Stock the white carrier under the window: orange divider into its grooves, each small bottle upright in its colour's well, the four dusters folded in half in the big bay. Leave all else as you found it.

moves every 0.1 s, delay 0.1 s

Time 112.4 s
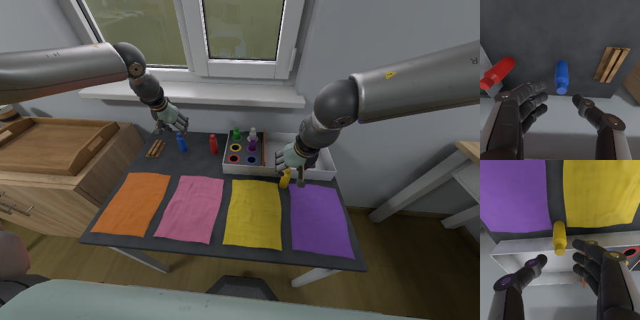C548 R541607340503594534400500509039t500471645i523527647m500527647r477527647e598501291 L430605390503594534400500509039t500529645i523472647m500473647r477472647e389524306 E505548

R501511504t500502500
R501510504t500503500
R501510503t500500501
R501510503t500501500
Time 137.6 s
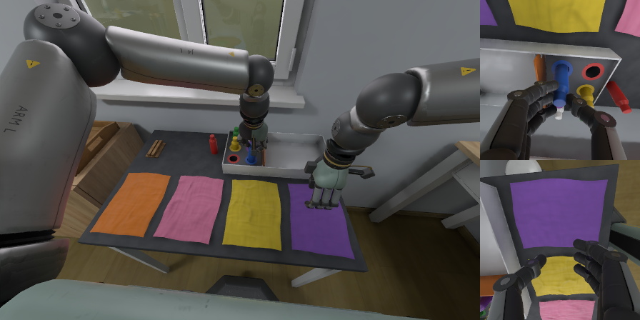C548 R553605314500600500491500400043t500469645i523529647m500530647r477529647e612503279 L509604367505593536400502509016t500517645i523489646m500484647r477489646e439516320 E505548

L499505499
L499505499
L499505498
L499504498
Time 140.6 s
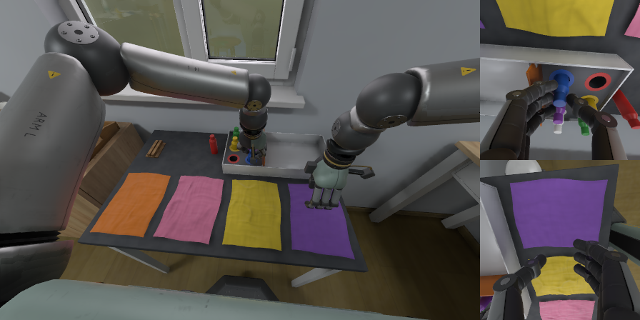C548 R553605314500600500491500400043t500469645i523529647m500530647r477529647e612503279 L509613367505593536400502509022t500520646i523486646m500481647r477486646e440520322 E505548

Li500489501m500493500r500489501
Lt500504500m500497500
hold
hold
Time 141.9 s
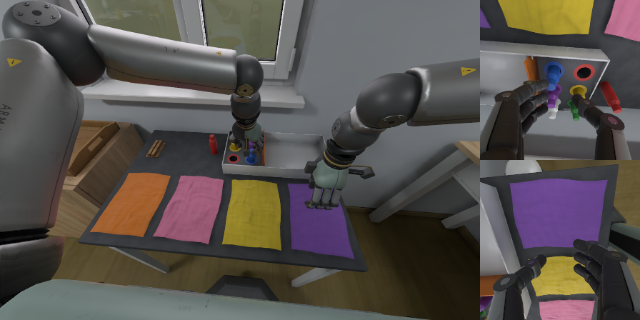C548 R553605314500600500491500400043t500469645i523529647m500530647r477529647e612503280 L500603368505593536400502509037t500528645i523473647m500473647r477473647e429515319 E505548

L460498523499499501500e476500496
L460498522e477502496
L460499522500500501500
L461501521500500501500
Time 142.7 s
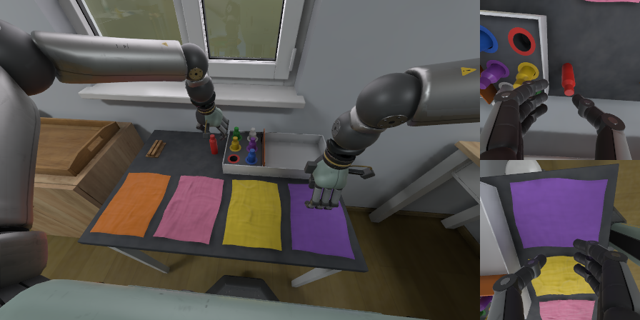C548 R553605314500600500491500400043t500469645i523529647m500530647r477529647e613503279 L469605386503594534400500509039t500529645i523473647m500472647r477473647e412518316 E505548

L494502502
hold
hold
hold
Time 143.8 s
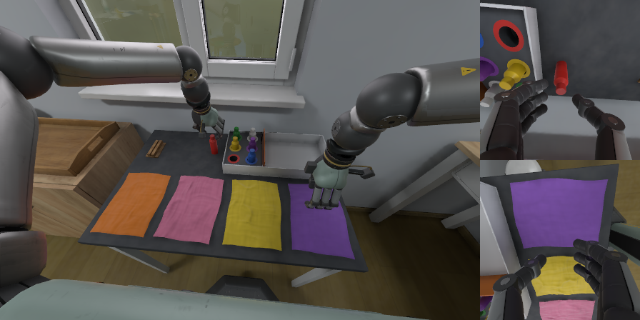C548 R553605314500600500491500400043t500469645i523529647m500530647r477529647e612503279 L467606387503594534400500509039t500529645i523473647m500472647r477473647e412519316 E505548

L499501499
L499504500t500498500i500502500m500502500r500502500
L500509502t500496499i500501500r500501500
L500512504t500493498i500503499m500503499r500503499
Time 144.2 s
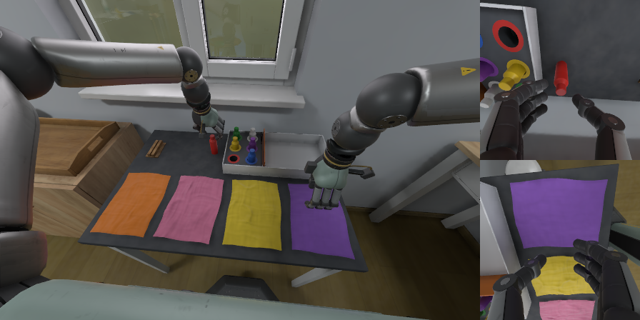C548 R553605314500600500491500400043t500469645i523529647m500530647r477529647e612503279 L467607387503594534400500509038t500529645i523473647m500473647r477473647e412520317 E505548

L500513504t500497500i500502500m500503500r500502500e506505504
L500512503t500498500i500501500m500501500r500501500
L500508502t500496499i500502500m500503500r500502500
L500506501t500500501i500502500m500501500r500502500
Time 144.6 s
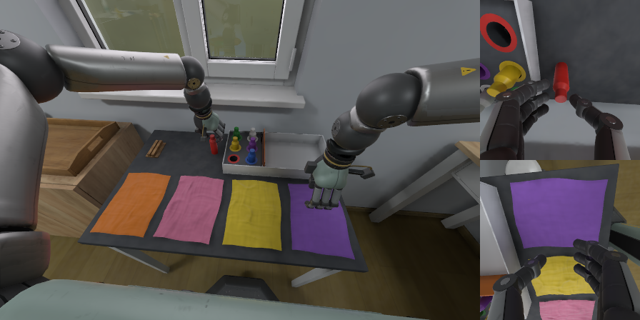C548 R553605314500600500491500400043t500469645i523529647m500530647r477529647e612503279 L467613389503594534400500509031t500524645i523475646m500475646r477475646e413522318 E505548

Lt500498500i500501500r500501500
Lt500502500i500501500r500501500
Lt500499500m500501500
Lt500495500i500504500m500505500r500504500
Lt500494500i500508500m500508500r500508500
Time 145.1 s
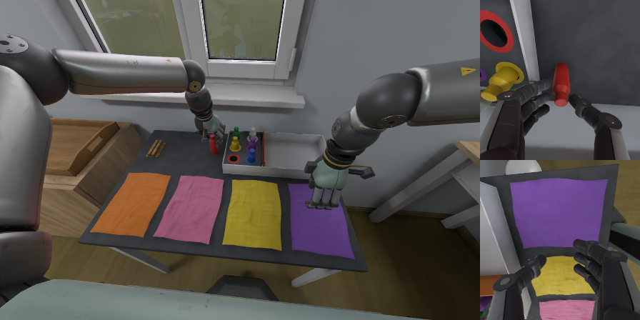C548 R553605314500600500491500400043t500469645i523529647m500530647r477529647e612503279 L467614390503594534400500509029t500523645i523477646m500477646r477477646e414523318 E505548

Li500510500m500510500r500510500
Lt500495500i500504500m500505500r500504500
Lt500501500i500504500m500499500r500504500
Lt500498499i500499500m500501499r500499500
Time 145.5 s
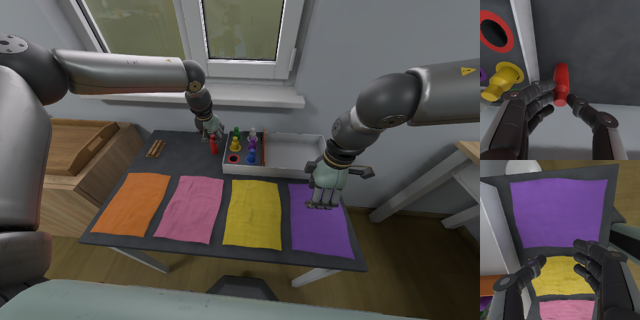C548 R553605314500600500491500400043t500469645i523529647m500530647r477529647e612503279 L467614390503594534400500509018t500519645i523485646m500483647r477485646e414523318 E505548

Lt500495498i500501499m500504498r500501499
Lt500492497i500502499m500506498r500502499
Lt500493498
hold
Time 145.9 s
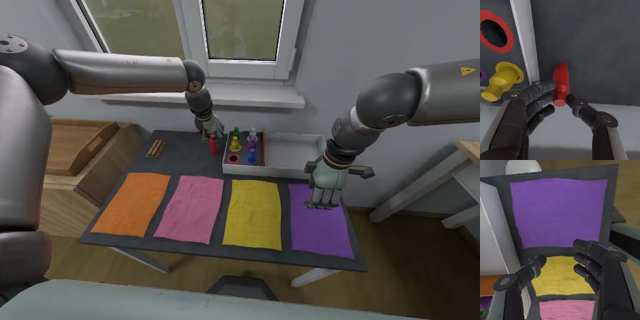C548 R553605314500600500491500400043t500469645i523529647m500530647r477529647e612503279 L467614390503594534400500509017t500517644i523486646m500483646r477486646e414523318 E505548

hold
Li500501500m500507498r500501500
hold
hold
L500498499
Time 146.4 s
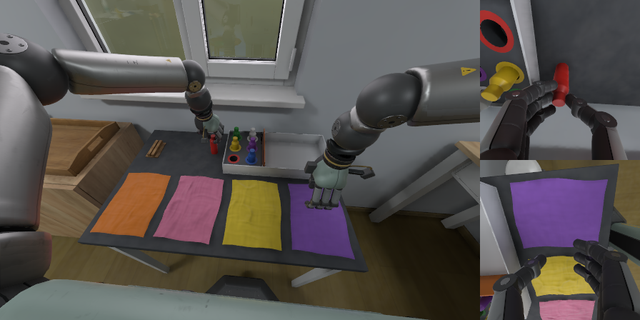C548 R553605314500600500491500400043t500469645i523529647m500530647r477529647e612503279 L467614390503594534400500509016t500516644i523487645m500482647r477487645e414523318 E505548

L500497499
L500494499
L500491499
L500488499
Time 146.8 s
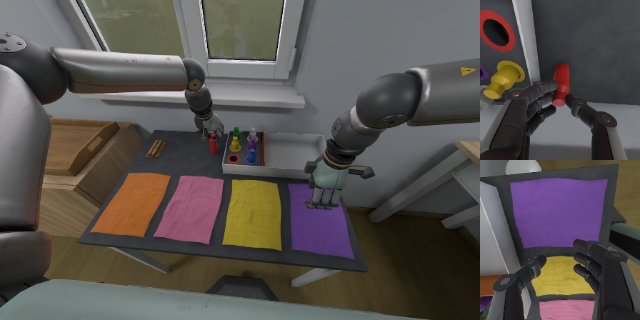C548 R553605314500600500491500400043t500469645i523529647m500530647r477529647e612503279 L467612390503594534400500509016t500516644i523487645m500482647r477487645e414522318 E505548

L499485498
L499483497
L500482496
L500481494
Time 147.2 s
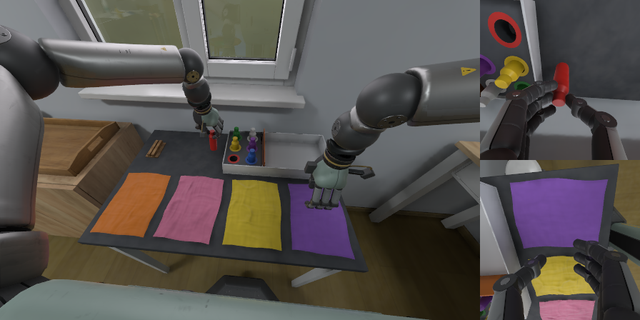C548 R553605314500600500491500400043t500469645i523529647m500530647r477529647e612503279 L467605389503594534400500509016t500516644i523487645m500482647r477487645e413519317 E505548

L501479491
L501480488500500499500
L501482487
L503486486
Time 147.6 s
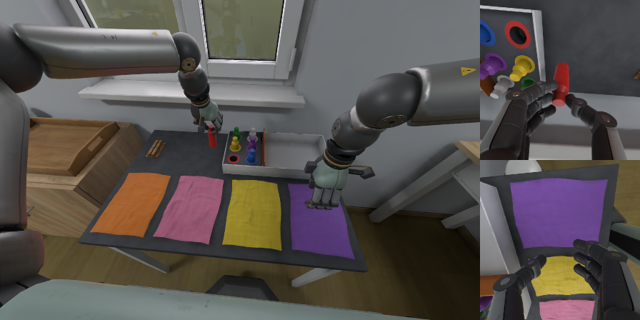C548 R553605314500600500491500400043t500469645i523529647m500530647r477529647e612503279 L468597385504594535400501509016t500516644i523487645m500482647r477487645e410515314 E505548

L506489485500500499500e500492496
L510493484
L513495483
L514497483
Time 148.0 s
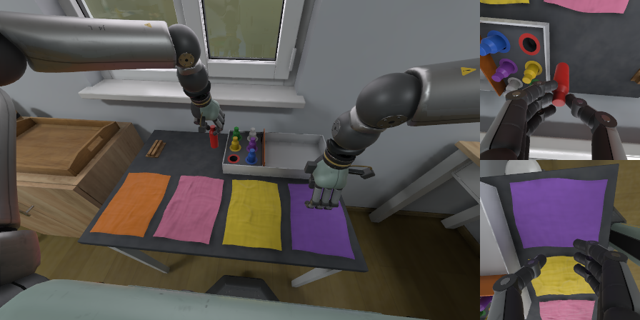C548 R553605314500600500491500400043t500469645i523529647m500530647r477529647e612503279 L472594378505594535400502509016t500516644i523487645m500482647r477487645e410512312 E505548

L514498483
L515499483
L516499484
L516500487
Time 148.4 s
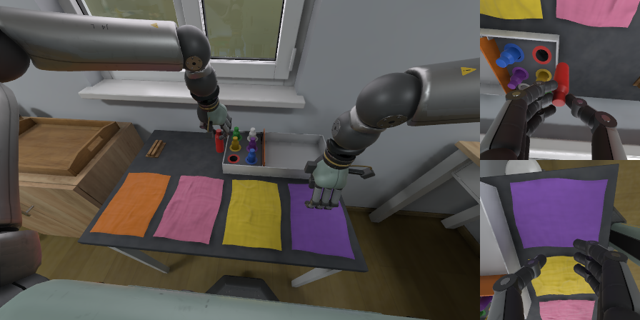C548 R553605314500600500491500400043t500469645i523529647m500530647r477529647e612503279 L478594372505594535400502509016t500516644i523487645m500482647r477487645e413511313 E505548

L517501490
L517503494
L516504497m500509498
L513504498e515500504
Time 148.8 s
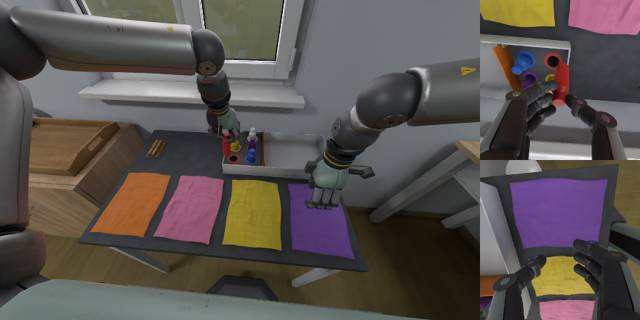C548 R553605314500600500491500400043t500469645i523529647m500530647r477529647e612503279 L486595369505594534400502509016t500516644i523487645m500482647r477487645e419511315 E505548

L510504498
L508504498
L506505498
L503505499
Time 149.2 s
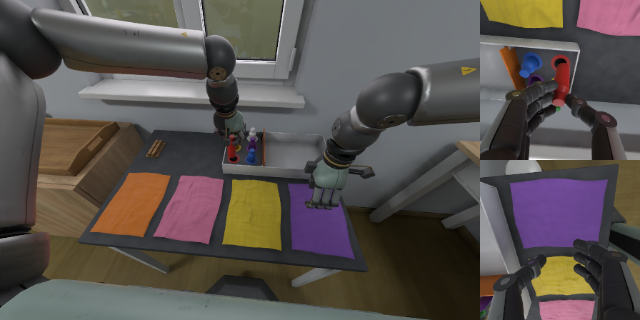C548 R553605314500600500491500400043t500469645i523529647m500530647r477529647e612503279 L490597369505594535400502509016t500517644i523487645m500483647r477487645e422511316 E505548

L501505499
L500504499
L499502499
hold
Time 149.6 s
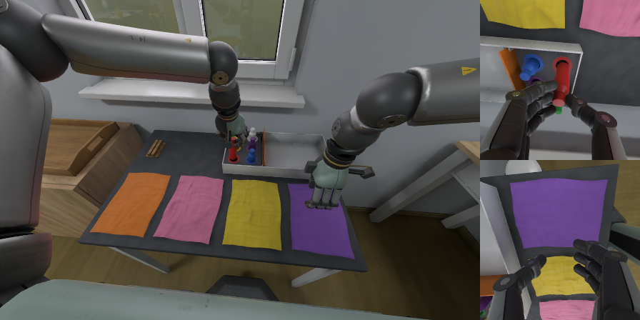C548 R553605314500600500491500400043t500469645i523529647m500530647r477529647e612503279 L490599369505594534400502509016t500517644i523487645m500483647r477487645e423513317 E505548

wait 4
L499499499
hold
hold
L499499499
hold
L499500499
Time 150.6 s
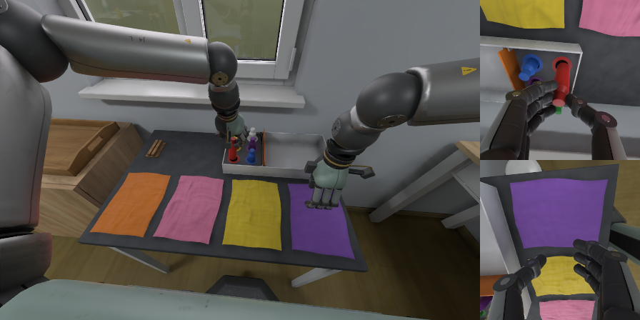C548 R553605314500600500491500400043t500469645i523529647m500530647r477529647e612503279 L490599369505594534400502509016t500517644i523487645m500483647r477487645e423513317 E505548

hold
L499500499
hold
L499500499
Lt500496499i500501500m500509496r500501500
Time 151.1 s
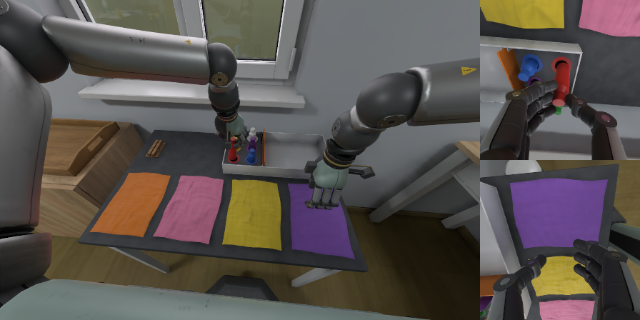C548 R553605314500600500491500400043t500469645i523529647m500530647r477529647e612503279 L490600369505594535400502509016t500517644i523487645m500483647r477487645e423513317 E505548

L499500499
hold
hold
hold
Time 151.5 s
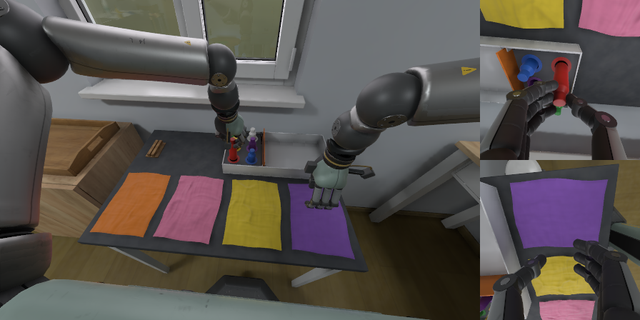C548 R553605314500600500491500400043t500469645i523529647m500530647r477529647e612503279 L490600369505594535400502509016t500517645i523488645m500483646r477488645e422513317 E505548

hold
L500500499
hold
L499501498
L499502498500500499500
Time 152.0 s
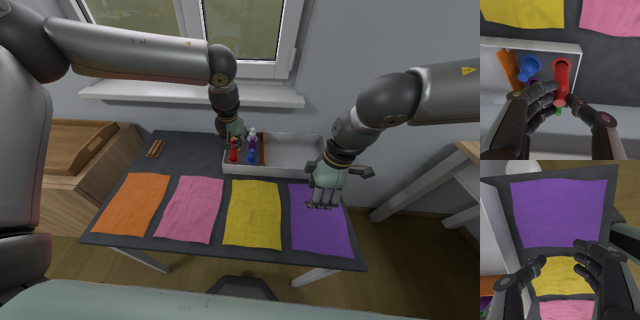C548 R553605314500600500491500400043t500469645i523529647m500530647r477529647e612503279 L490601369505594535400502509016t500517645i523488645m500483646r477488645e422513317 E505548

L499503498
L500504499
L500504499
L500504499
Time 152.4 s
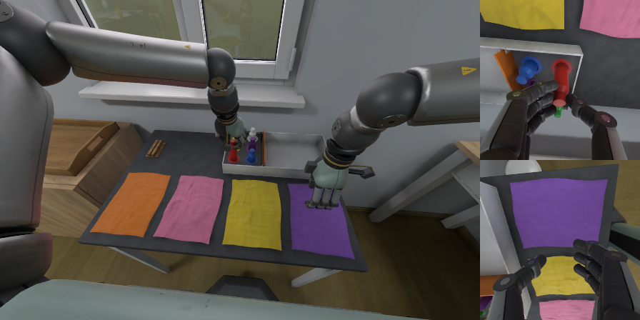C548 R553605314500600500491500400043t500469645i523529647m500530647r477529647e612503279 L490603369506594534400503509016t500517645i523488645m500483646r477488645e422514318 E505548

L500504499
L499505499
L499504499
L499504499
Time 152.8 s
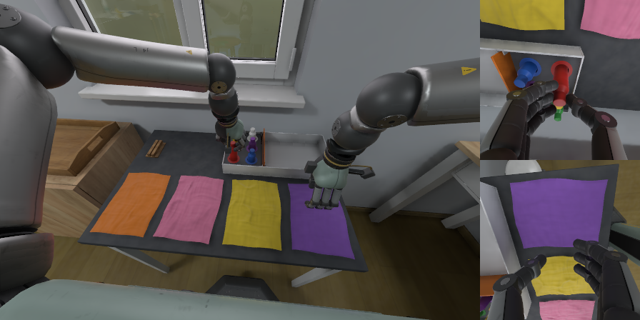C548 R553605314500600500491500400043t500469645i523529647m500530647r477529647e612503279 L490605369506594534400503509016t500517645i523488645m500483646r477488645e422516318 E505548

L500504499
L500505499
L500505499
L499504499
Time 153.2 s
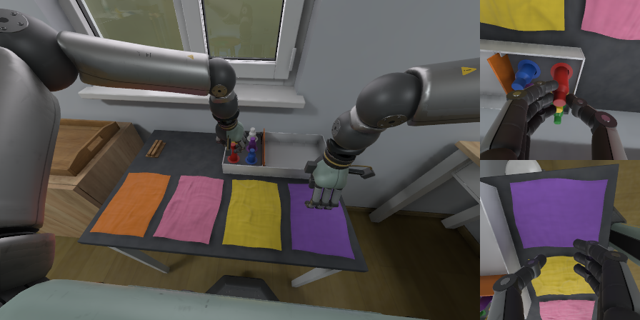C548 R553605314500600500491500400043t500469645i523529647m500530647r477529647e612503279 L490607369506594534400503509016t500517645i523488645m500483646r477488645e422517319 E505548

L499504499
L499504499
L500504499
L500504499
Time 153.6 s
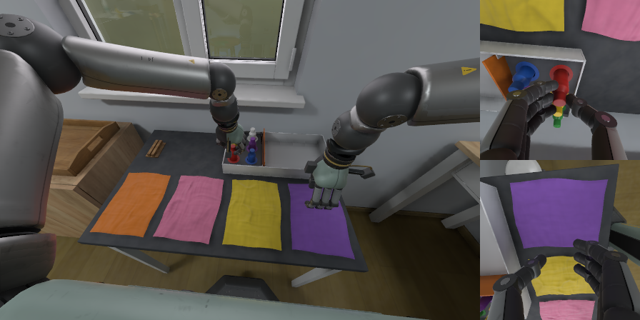C548 R553605314500600500491500400043t500469645i523529647m500530647r477529647e612503279 L490610369506594534400503509016t500517645i523488645m500483646r477488645e422518319 E505548

L499505499
L499505499
L499504499
L500504499
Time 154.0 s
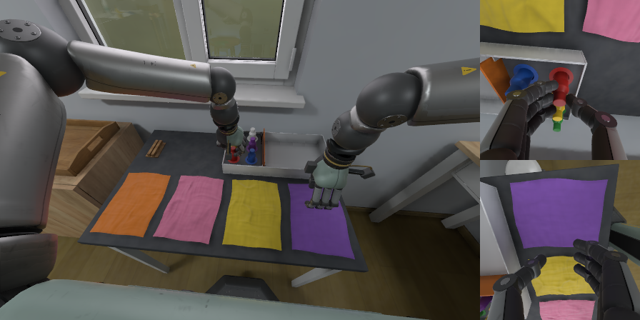C548 R553605314500600500491500400043t500469645i523529647m500530647r477529647e612503279 L490612369506594534400503509016t500517645i523488645m500483646r477488645e422520320 E505548

L500504499
L499503499
L499499499
hold
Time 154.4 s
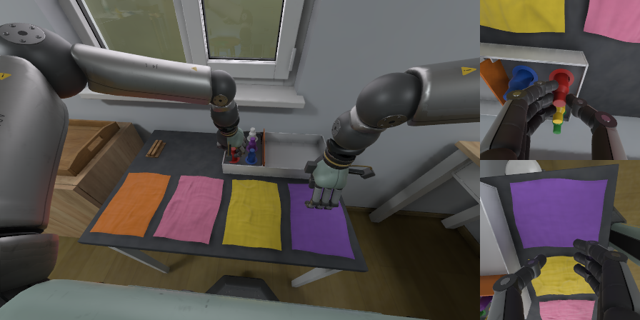C548 R553605314500600500491500400043t500469645i523529647m500530647r477529647e612503280 L490613369506594535400503509016t500517645i523488645m500483646r477488645e423521320 E505548

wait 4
Lt500496499m500506499
Lt500499500m500502500
Lt500501500m500499500
Li500499500r500499500
Lt500501500i500498500m500499499r500498500
Lt500502500
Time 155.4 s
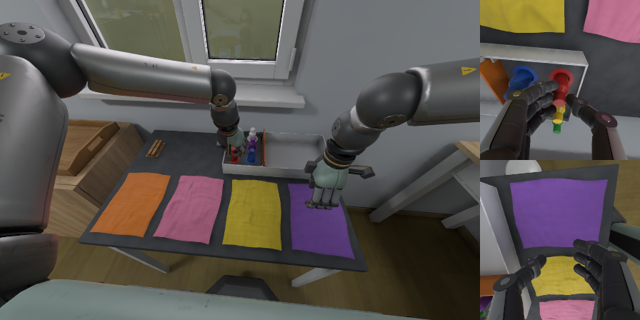C548 R553605314500600500491500400043t500469645i523529647m500530647r477529647e612503279 L490613369506594534400503509020t500519645i523487645m500481646r477487645e423520320 E505548

Lt500504500i500496500m500497500r500496500
Lt500507500i500491501m500493500r500491501
Lt500508500i500489501m500492500r500489501
Li500490501m500494500r500490501
Lm500498500
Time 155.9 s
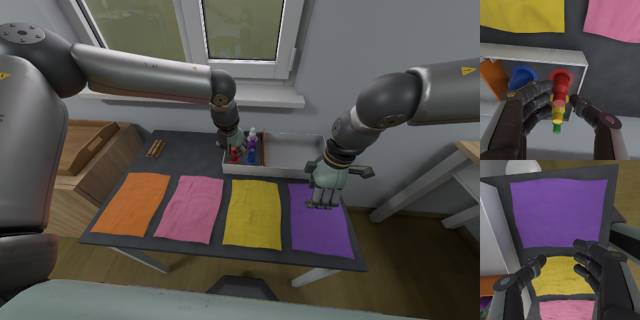C548 R553605314500600500491500400043t500469645i523529647m500530647r477529647e612503279 L490613369506594534400503509034t500526645i523477646m500474646r477477646e423520320 E505548

hold
hold
hold
L499496497
L499492496t500501500i500499500m500499500r500498500
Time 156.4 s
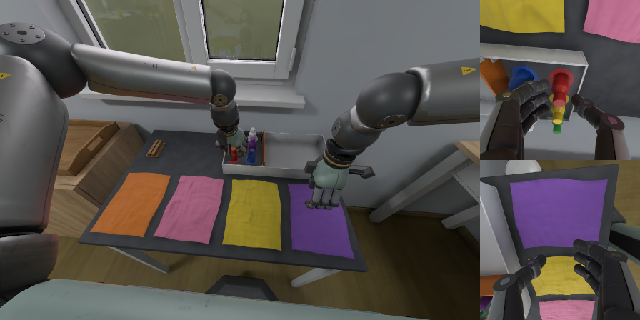C548 R553605314500600500491500400043t500469645i523529647m500530647r477529647e612503279 L490612369506594534400503509036t500528645i523474647m500474646r477474647e422520320 E505548

L498486494
L498481492t500502500i500498500
L500478489500502500500i500498500m500498500r500499500
L502478486499504501500r500499500
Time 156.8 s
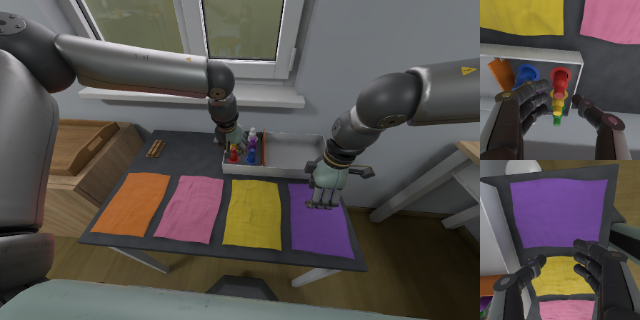C548 R553605314500600500491500400043t500469645i523529647m500530647r477529647e612503279 L490605365506594534401503510038t500529645i523473647m500473646r477473647e420516318 E505548

L506483483498509504500
L510489481497514506500t500501500i500499500
L513495480497517506500
L513496480496517506500e514490498
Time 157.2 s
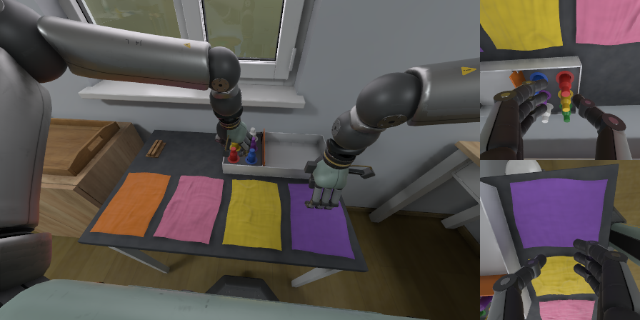C548 R553605314500600500491500400043t500469645i523529647m500530647r477529647e612503279 L494600358505595530404496528040t500530645i523472647m500472646r477472647e423512317 E505548

L513496479496517506500
L513496479497517505500m500499500r500499500
L513496479497517505500
L512497480497517506500
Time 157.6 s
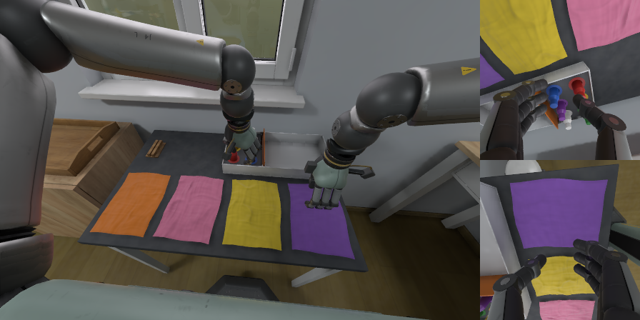C548 R553605314500600500491500400043t500469645i523529647m500530647r477529647e612503280 L500599349504597524415491552041t500530645i523472647m500471646r477472647e430508316 E505548

L512499481496517505500
L511500481496517504500t500501500i500499500
L509501482497517503500
L508502482497518502500
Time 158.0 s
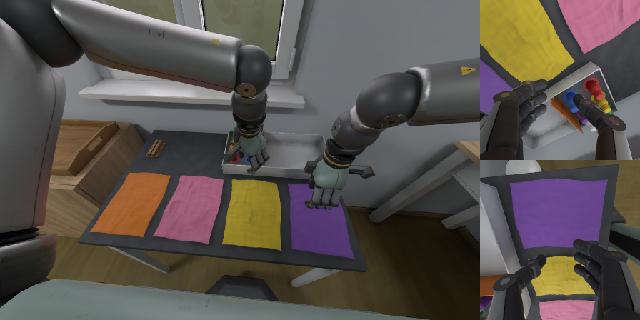C548 R553605314500600500491500400043t500469645i523529647m500530647r477529647e612503279 L505599341503598518432488573042t500530645i523471647m500471646r477471647e435507316 E505548

L508503482496518502500
L508504482496518502500
L508504482496518502500e508498499
L508503482497517502500r500499500
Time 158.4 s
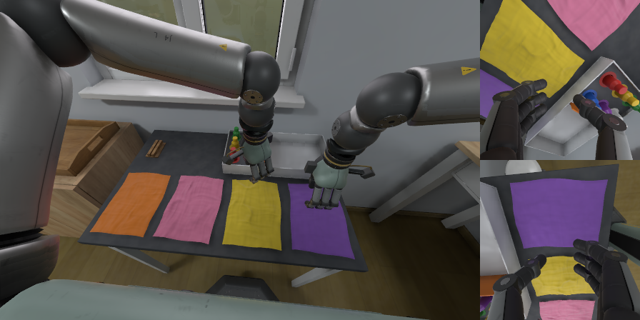C548 R553605314500600500491500400043t500469645i523529647m500530647r477529647e612503279 L509601334503599512455491589042t500531645i523471647m500471646r477471647e438506315 E505548

L508503483497517502500
L508503482496518501500
L508503482496518501500
L508503483497517502500
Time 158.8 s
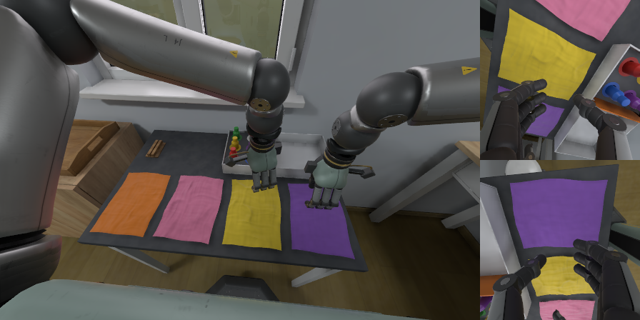C548 R553604314500600500491500400043t500469645i523529647m500530647r477529647e612503279 L512602326503600506481495598042t500531645i523471647m500471646r477470647e442506315 E505548

L507503484497516502500
L507502486497514502500t500501500i500499500m500499500
L505502488498512501500
L503502491498509501500
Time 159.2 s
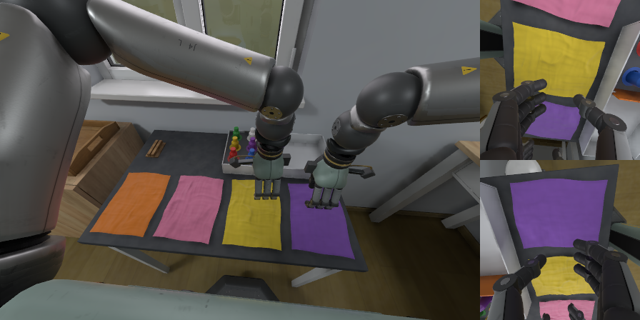C548 R553604314500600500491500400043t500469645i523529647m500530647r477529647e612503279 L516604320501600502503498600043t500531645i523470647m500471646r477470647e447506315 E505548

L502501494499506500500
L501500496499503500500
hold
hold
